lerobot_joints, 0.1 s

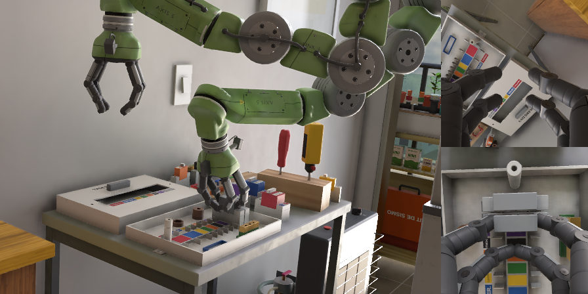R joints -56 31 10 50 119 134 5, 380 155 898, 1 -33 -94, -100 1 -1, 38, tips 18 -25 146, 18 29 146, -18 5 140, -18 -6 140. L joints 26 0 90 24 117 152 -55, 494 401 1127, 0 0 -100, 83 56 0, 29, tips 18 23 146, 18 -22 146, -18 -22 146, -18 22 146. Torso joints 834. Base. Camera -369 1241 1313, 57 -80 -21, -80 -59 8
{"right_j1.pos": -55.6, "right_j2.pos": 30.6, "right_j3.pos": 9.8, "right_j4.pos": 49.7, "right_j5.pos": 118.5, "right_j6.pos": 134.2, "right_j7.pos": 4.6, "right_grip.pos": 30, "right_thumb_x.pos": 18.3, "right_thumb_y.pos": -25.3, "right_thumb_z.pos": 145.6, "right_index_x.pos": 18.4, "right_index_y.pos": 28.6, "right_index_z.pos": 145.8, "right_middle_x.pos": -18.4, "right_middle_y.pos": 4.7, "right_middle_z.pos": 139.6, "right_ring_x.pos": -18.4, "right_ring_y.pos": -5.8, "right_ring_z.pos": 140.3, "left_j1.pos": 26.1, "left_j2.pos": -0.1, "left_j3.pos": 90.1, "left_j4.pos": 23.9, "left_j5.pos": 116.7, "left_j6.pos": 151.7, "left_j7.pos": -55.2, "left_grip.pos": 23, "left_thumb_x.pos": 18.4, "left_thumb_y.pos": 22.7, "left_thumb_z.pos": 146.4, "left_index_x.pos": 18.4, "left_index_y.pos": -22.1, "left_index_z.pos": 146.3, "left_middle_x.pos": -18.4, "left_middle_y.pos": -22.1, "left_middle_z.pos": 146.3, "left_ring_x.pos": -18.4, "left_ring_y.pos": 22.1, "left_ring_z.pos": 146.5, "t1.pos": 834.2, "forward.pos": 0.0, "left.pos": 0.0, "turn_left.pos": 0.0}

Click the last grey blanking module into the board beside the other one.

{"right_j1.pos": -55.4, "right_j2.pos": 31.1, "right_j3.pos": 7.5, "right_j4.pos": 49.2, "right_j5.pos": 121.5, "right_j6.pos": 130.4, "right_j7.pos": 7.3, "right_grip.pos": 18, "right_thumb_x.pos": 18.1, "right_thumb_y.pos": 3.8, "right_thumb_z.pos": 134.0, "right_index_x.pos": 18.4, "right_index_y.pos": -14.5, "right_index_z.pos": 127.3, "right_middle_x.pos": -18.4, "right_middle_y.pos": -11.1, "right_middle_z.pos": 130.9, "right_ring_x.pos": -18.4, "right_ring_y.pos": 10.5, "right_ring_z.pos": 131.5, "left_j1.pos": 26.2, "left_j2.pos": 0.9, "left_j3.pos": 89.4, "left_j4.pos": 23.5, "left_j5.pos": 116.8, "left_j6.pos": 151.6, "left_j7.pos": -55.1, "left_grip.pos": 23, "left_thumb_x.pos": 18.4, "left_thumb_y.pos": 22.9, "left_thumb_z.pos": 146.4, "left_index_x.pos": 18.4, "left_index_y.pos": -22.5, "left_index_z.pos": 146.4, "left_middle_x.pos": -18.4, "left_middle_y.pos": -22.5, "left_middle_z.pos": 146.4, "left_ring_x.pos": -18.4, "left_ring_y.pos": 22.7, "left_ring_z.pos": 146.3, "t1.pos": 833.0, "forward.pos": -0.1, "left.pos": -0.1, "turn_left.pos": 0.0}
